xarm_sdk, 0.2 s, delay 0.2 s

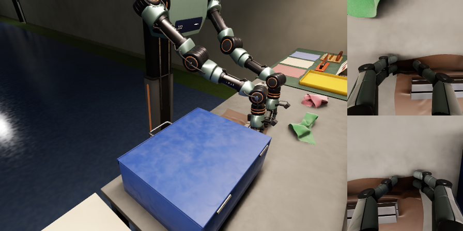R 636 -94 840, 21 0 -98, 0 -100 0, 33, tips 0 -25 146, 12 25 147, -12 24 147. L 618 98 839, 10 -3 -99, -1 -100 3, 33, tips 0 25 146, 12 -24 147, -12 -24 147. Base. Camera 832 -922 1458, -56 64 -54, 75 66 0
right.set_servo_cartesian([635.6, -93.7, 839.7, -180.0, -11.9, -0.2])
right.set_gripper_position(219)
right.move_thumb(0.0, -25.4, 145.6)
right.move_index(11.5, 24.5, 146.8)
right.move_middle(-11.5, 24.1, 146.6)
left.set_servo_cartesian([618.1, 97.8, 839.2, 178.1, -6.0, -0.2])
left.set_gripper_position(219)
left.move_thumb(0.0, 25.4, 145.7)
left.move_index(11.5, -24.1, 146.8)
left.move_middle(-11.5, -24.5, 146.7)
base.move(0.0, 0.0, 0.0)

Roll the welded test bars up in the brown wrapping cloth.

right.set_servo_cartesian([636.3, -89.7, 838.0, -179.9, -11.8, -0.2])
right.set_gripper_position(224)
right.move_thumb(0.0, -25.7, 145.7)
right.move_index(11.5, 24.2, 146.9)
right.move_middle(-11.5, 24.4, 147.1)
left.set_servo_cartesian([618.3, 93.4, 838.7, 178.0, -5.9, -0.2])
left.set_gripper_position(224)
left.move_thumb(0.0, 26.1, 145.8)
left.move_index(11.5, -24.6, 147.1)
left.move_middle(-11.5, -24.8, 146.9)
base.move(0.1, 0.0, 0.0)
